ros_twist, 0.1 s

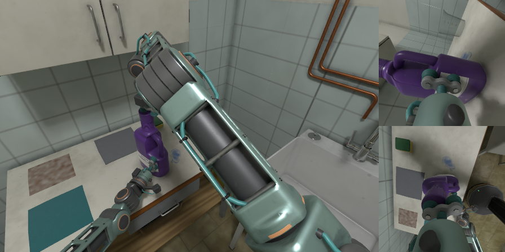R 690 -287 327, 14 -6 -99, -89 -44 -10, 0. L 645 -257 100, 53 -85 -1, 1 2 -100, 0. Camera 120 -51 713, 64 -48 -61, -60 -80 0

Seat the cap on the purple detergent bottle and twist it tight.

right_twist: {linear: {x: 0.000, y: 0.000, z: -0.023}, angular: {x: 0.00, y: 0.00, z: 0.00}}
right_gripper: {position: 0.000}
left_twist: {linear: {x: 0.000, y: 0.000, z: 0.000}, angular: {x: 0.00, y: 0.00, z: 0.00}}
left_gripper: {position: 0.000}
